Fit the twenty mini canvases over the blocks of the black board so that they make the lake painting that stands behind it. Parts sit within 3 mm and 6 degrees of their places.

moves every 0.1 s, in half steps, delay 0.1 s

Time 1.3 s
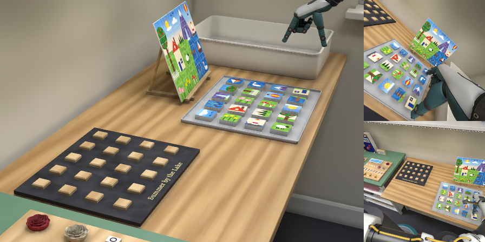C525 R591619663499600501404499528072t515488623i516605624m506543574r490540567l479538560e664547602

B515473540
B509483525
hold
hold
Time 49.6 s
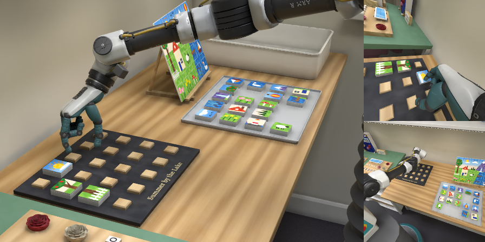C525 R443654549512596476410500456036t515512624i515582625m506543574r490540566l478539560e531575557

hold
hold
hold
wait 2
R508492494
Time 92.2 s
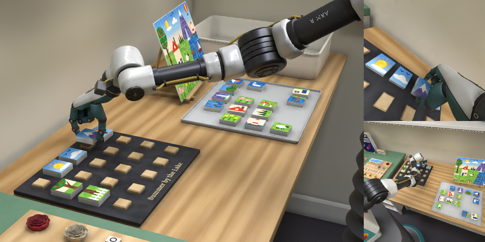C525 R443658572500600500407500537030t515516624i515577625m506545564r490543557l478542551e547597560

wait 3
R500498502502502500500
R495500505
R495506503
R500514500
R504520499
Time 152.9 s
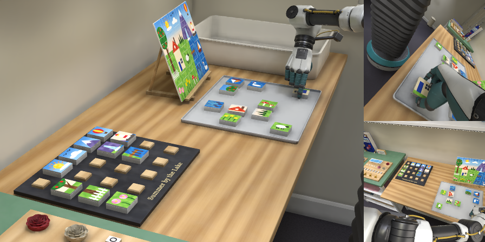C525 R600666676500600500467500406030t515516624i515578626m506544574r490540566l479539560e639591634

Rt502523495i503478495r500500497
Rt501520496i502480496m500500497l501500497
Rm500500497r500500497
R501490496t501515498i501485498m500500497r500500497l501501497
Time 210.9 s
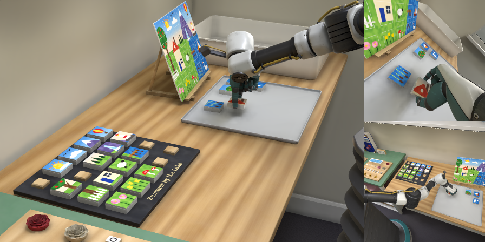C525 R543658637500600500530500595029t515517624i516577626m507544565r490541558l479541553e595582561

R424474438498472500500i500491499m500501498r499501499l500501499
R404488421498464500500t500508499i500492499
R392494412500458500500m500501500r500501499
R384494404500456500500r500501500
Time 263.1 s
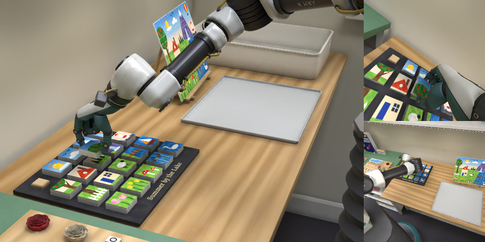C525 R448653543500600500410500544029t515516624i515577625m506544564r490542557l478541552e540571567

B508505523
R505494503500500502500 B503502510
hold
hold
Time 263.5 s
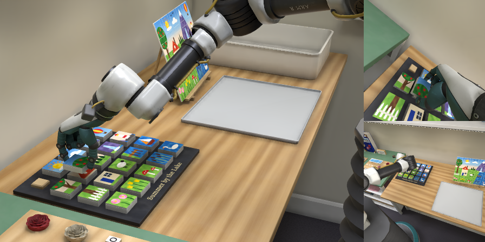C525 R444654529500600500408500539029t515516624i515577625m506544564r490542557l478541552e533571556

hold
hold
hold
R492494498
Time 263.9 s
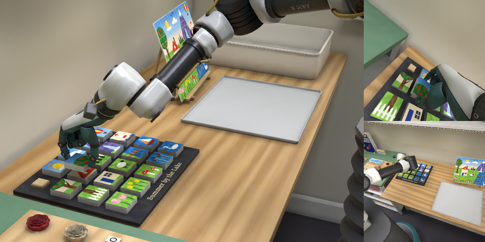C525 R444653530500600500408500539029t515516624i515577625m506544564r490542557l478541552e533570557

R484494498
R470498495
R461498492
R449500488
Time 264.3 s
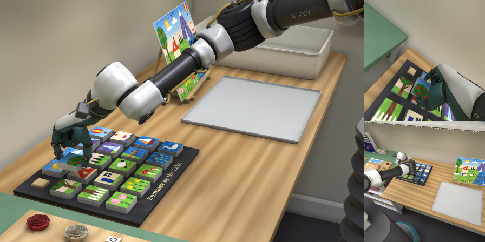C525 R439653530500600499408500539029t515516624i515577625m506544564r490542557l478541552e535579554

R441500488502498500500
R444506486
R449510488
R461512492t499509499
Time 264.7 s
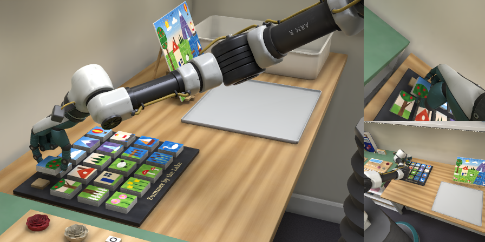C525 R428655528501600500408501538029t515516624i515577625m506544564r490542557l478541552e531594538

R474512496
R488506497
R499500498
R502496500
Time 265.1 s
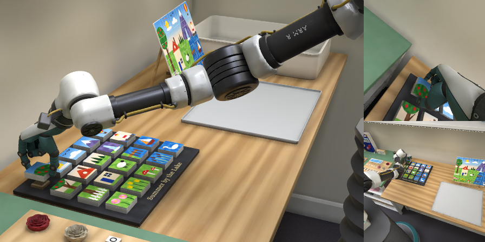C525 R423658526500600500408500538029t514516624i515577625m506544564r490542557l478541552e526597524

hold
hold
hold
hold
Rt501509499
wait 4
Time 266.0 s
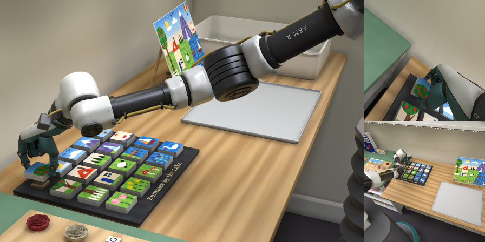C525 R422658526500600500408500538029t514516624i515577625m506544564r490542557l478541552e526597524

hold
R505506497
R503516495500502500500
R504524493
R503522495t501507499i501494499
R504516499t500502500i500498500
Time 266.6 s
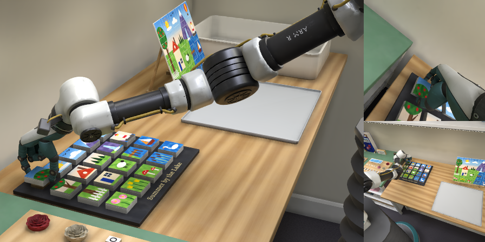C525 R422661526500600500408500539029t514516624i515577625m506544564r490542557l478541552e526598521

R504508499t500499500i500501500
Rt500497500i500503500
hold
hold
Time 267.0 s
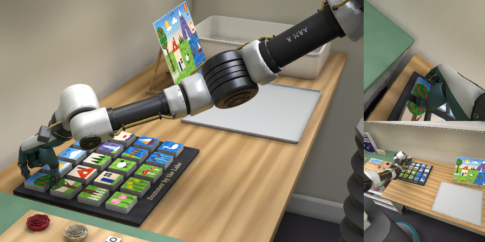C525 R422664526500600500408500539032t514515624i515579625m506544564r490542557l478541552e525598518

hold
hold
R504486499t500499500
R504476499
R504464501m500500501r500500501l500500501
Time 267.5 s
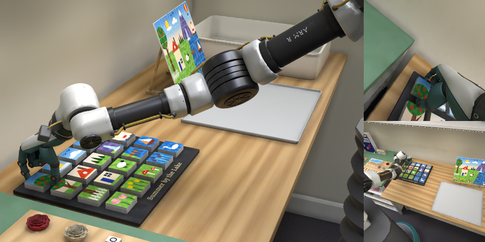C525 R422663526500600500408500539034t514514624i515580625m506544564r490542557l478541552e526599519

R506460499t500494500i500506500m500499505r500499504l500499504
R513456491t501483500i500518500m500500506l500499503
R520458478t501480500i500520500m500500506l500500503
R534468463m500500506r500500502l500500502
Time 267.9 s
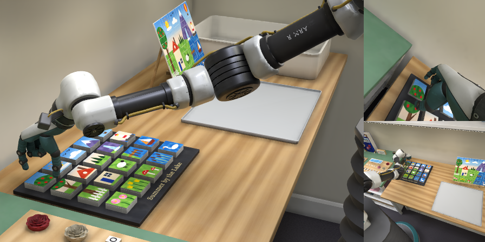C525 R424656525500600500408500539050t514503625i514592626m506544569r490541561l478540555e527597525

R549478450r500500502
R567486438t500498500r500500502l501500502
R577484430m500500501r500500502
R588482427r500500502
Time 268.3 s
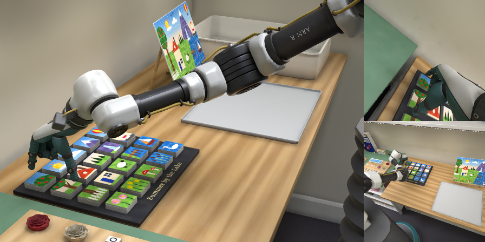C525 R434652514499600500408499539066t515492624i515601625m506543574r490541563l478540557e532598534

R594482426l500499501
R601482432r500500501
R606482437r500499501
R613482443l501500501
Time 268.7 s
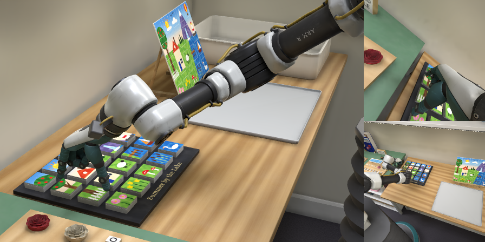C525 R453649501499600500408499539065t515492624i515601625m506543574r490541565l478540559e539599542

R620482449r500499501l501500501
R623482458
R624480464
R626482473
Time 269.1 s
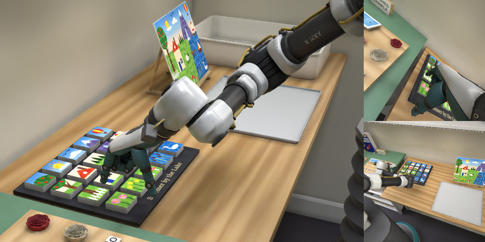C525 R478645492499600500408499539065t515492624i515601625m506543574r490540566l479539560e547602547

R626482479
R616484487
R602486494
R577490498
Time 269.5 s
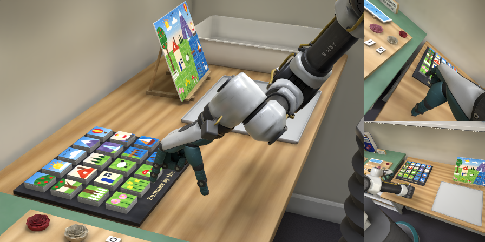C525 R502642489499600500408499539065t515492624i515601625m506543574r490540566l479539560e564612546

R554494499
R530496497
R514498495
hold
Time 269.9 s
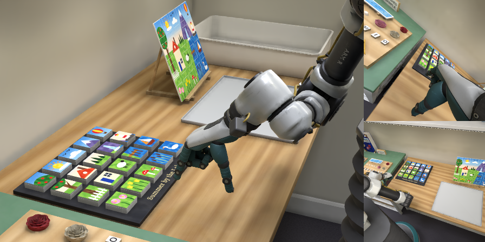C525 R512641490500600500408500539065t515492624i515601625m506543574r490540566l479539560e578618543

hold
hold
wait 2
R499500494
R498502493
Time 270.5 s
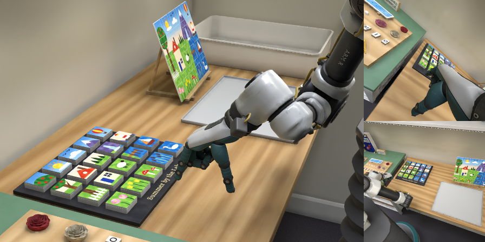C525 R512641489500600500408500539065t515492624i515601625m506543574r490540566l479539560e579618542

hold
hold
hold
hold
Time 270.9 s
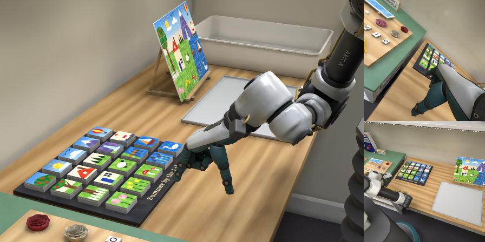C525 R511642489500600500408500539065t515492624i515601625m506543574r490540566l479539560e579619541

hold
hold
hold
hold
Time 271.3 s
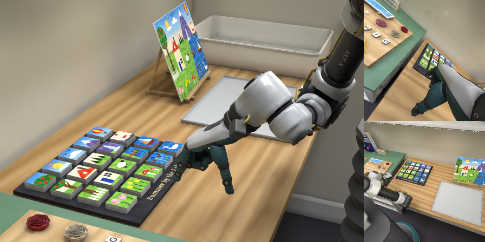C525 R511642489500600500408500539065t515492624i515601625m506543574r490540566l479539560e579619541

hold
hold
hold
hold
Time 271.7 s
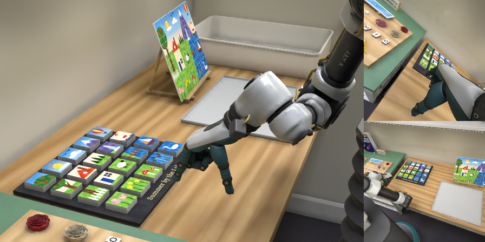C525 R511642489500600500408500539065t515492624i515601625m506543574r490540566l479539560e579619541

done
